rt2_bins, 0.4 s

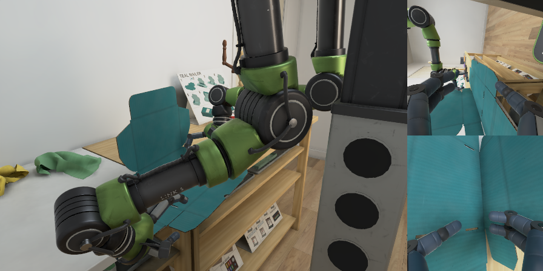R 405 -102 48, 42 55 -72, 81 14 57, 42, tips 0 -30 130, 12 29 131, -12 29 131. L 204 206 69, 2 -98 -21, 0 21 -98, 70, tips 0 44 144, 12 -43 145, -12 -43 145. Base. Camera -161 576 436, 58 -75 -32, -79 -61 -1

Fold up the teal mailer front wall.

0 130 153 128 110 106 177 169 128 128 128 128 128 128 128 128 128 128 128 128 128 128 128 114 128 128 128 128 128 128 128 128 128 128 128 128
